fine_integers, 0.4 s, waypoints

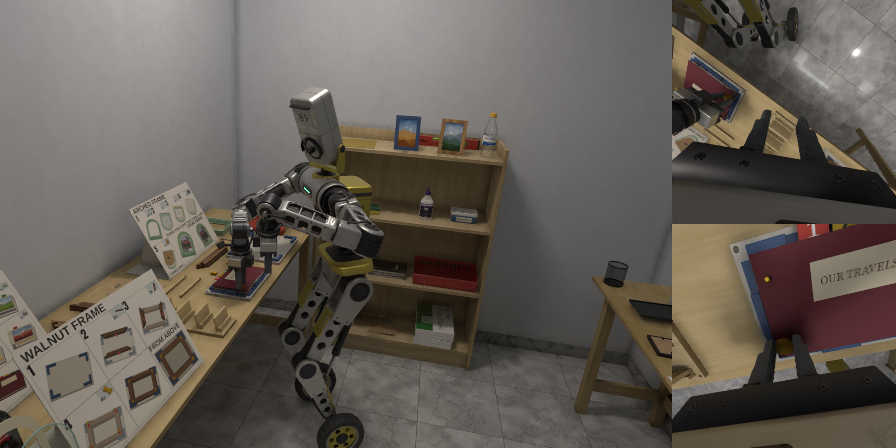R 381 112 48, 0 0 -100, -52 -85 0, 24. L 338 368 237, -5 -26 -97, 19 95 -26, 36. Base. Camera 611 1634 846, -34 -88 -34, -94 34 6
38086,11234,4830,30229,-8499,-50,2423,33842,36824,23733,-3061,-30767,4102,3587,0,0,0

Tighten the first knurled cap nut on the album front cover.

38075,11246,4851,24259,-19948,-33,8,33833,36825,23724,-3061,-30770,4102,3587,0,-2,-1
